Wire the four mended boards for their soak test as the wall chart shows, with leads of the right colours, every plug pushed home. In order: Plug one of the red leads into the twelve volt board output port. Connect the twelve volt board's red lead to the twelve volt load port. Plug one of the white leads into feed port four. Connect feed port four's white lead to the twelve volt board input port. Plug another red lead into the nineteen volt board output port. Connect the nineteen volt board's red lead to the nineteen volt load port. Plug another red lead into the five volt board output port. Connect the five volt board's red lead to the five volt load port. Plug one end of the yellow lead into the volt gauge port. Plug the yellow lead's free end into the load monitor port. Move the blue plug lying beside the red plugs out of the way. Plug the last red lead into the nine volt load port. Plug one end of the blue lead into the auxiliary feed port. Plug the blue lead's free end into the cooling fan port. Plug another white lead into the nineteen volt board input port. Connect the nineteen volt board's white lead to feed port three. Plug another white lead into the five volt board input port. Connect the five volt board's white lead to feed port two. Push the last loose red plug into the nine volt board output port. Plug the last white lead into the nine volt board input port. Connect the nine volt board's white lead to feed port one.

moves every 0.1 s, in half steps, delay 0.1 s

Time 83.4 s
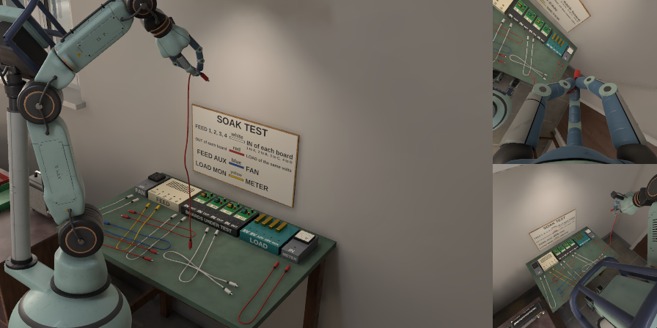C527 R469609597550579535582470451002t500492646i509505647m493504646e376618552

R555518511495506504500
R557520510495506504500
R558520512497506503500
R556520513498506505500
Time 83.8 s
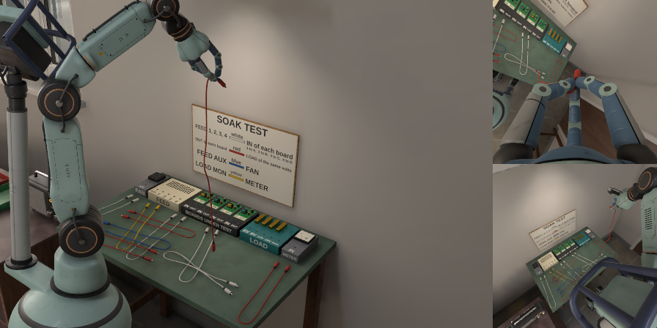C527 R482613600549582531580471448002t500492646i509505647m493504646e387617555

R555518511498506505500
R554518509497506503500
R557520510497506503500
R558520512497506503500
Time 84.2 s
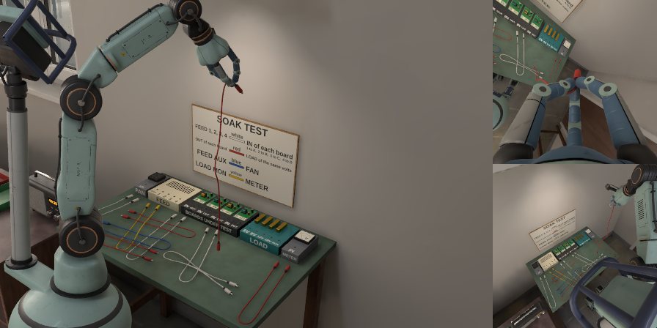C527 R494618602547584527579473445002t500492646i509505647m493504646e399617558

R555518511497506503500
R555518511497506503500
R552518510497506503500
R531512506
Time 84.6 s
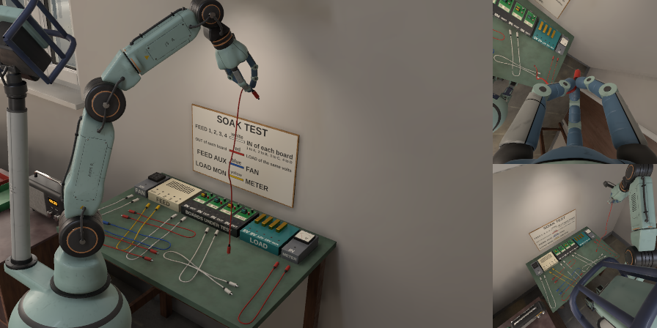C527 R506622604545586522577475442002t500492646i509505647m493504646e412620563

R510504502500500500500
hold
hold
hold
